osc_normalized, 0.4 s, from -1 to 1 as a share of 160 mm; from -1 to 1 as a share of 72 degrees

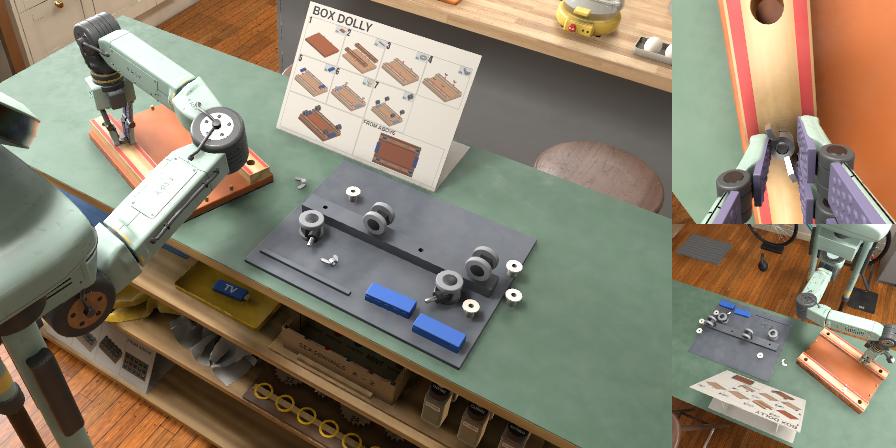R 594 370 948, 0 0 -100, 95 -31 0, 17. Base. Camera -69 -778 1894, 56 45 -69, 65 -76 2

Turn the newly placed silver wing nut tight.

[0.000, -0.002, 0.002, 0.000, 0.001, -0.401, 1.00, 0.000, 0.000, 0.000]
